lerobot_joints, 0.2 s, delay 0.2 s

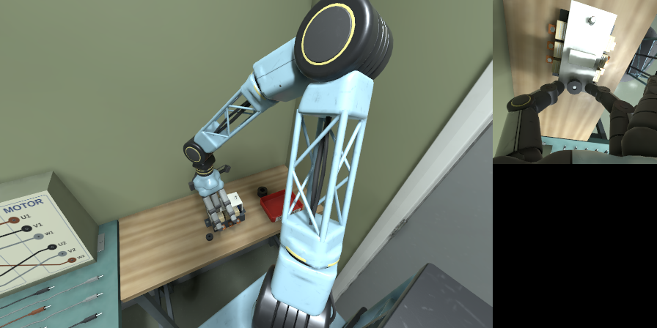R joints 59 27 62 131 -35 43 -151, 520 -45 971, -1 1 -100, -100 1 1, 38, tips 0 -32 176, 30 125 157, 0 29 178, -30 125 157. Torso joints 489. Camera 8 154 1648, 61 -44 -66, -59 -81 0
{"j1.pos": 58.9, "j2.pos": 26.7, "j3.pos": 62.2, "j4.pos": 130.7, "j5.pos": -35.3, "j6.pos": 42.7, "j7.pos": -151.1, "grip.pos": 25, "thumb_x.pos": 0.0, "thumb_y.pos": -32.0, "thumb_z.pos": 175.9, "index_x.pos": 30.3, "index_y.pos": 124.6, "index_z.pos": 157.1, "middle_x.pos": 0.0, "middle_y.pos": 29.3, "middle_z.pos": 178.1, "ring_x.pos": -30.3, "ring_y.pos": 124.7, "ring_z.pos": 157.0, "t1.pos": 489.0}

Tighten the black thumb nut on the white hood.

{"j1.pos": 58.9, "j2.pos": 26.6, "j3.pos": 62.2, "j4.pos": 130.6, "j5.pos": -35.2, "j6.pos": 42.7, "j7.pos": -151.0, "grip.pos": 18, "thumb_x.pos": 0.0, "thumb_y.pos": -27.0, "thumb_z.pos": 175.9, "index_x.pos": 30.3, "index_y.pos": 124.3, "index_z.pos": 157.3, "middle_x.pos": 0.0, "middle_y.pos": 24.3, "middle_z.pos": 178.1, "ring_x.pos": -30.3, "ring_y.pos": 124.8, "ring_z.pos": 157.3, "t1.pos": 489.0}
